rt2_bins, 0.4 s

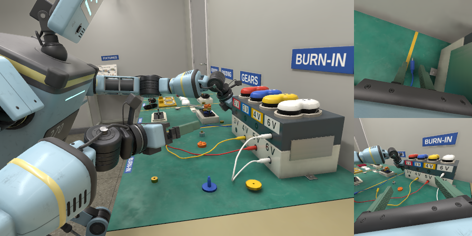R 489 -183 154, 79 62 -7, 62 -76 19, 110. L 806 185 37, 54 6 -84, 10 -100 -1, 31. Base. Camera 448 -706 333, 7 96 -29, 99 -10 -8

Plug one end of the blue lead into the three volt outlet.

0 128 128 128 128 128 128 0 128 128 127 128 128 128 184 128 128 128
